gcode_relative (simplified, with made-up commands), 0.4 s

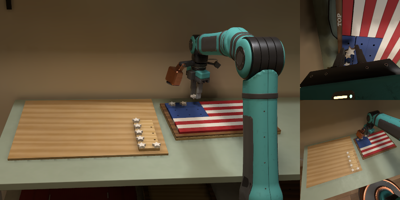R 756 259 79, 0 1 -100, -78 -62 0, 31. Camera -910 201 823, 89 14 -43, 17 -98 5

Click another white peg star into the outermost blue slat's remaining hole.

G91 G1 X2.3 Y-1.2 Z-10.9 A-0.4 B0.1 C-0.1 S27.5
